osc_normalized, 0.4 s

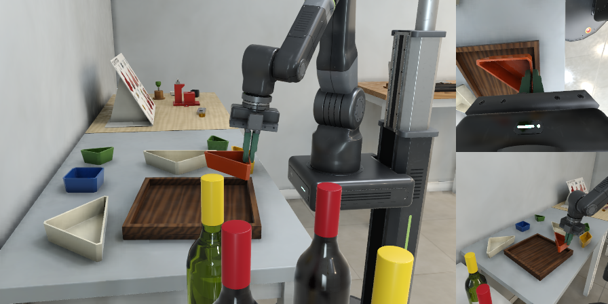R 357 194 103, 11 -1 -99, -99 11 -11, 3. Base. Camera 533 1152 416, -12 -95 -30, -99 13 0

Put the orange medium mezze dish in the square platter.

[0.008, -0.012, -0.042, 0.000, 0.000, 0.000, 1.00, 0.000, 0.000, 0.000]
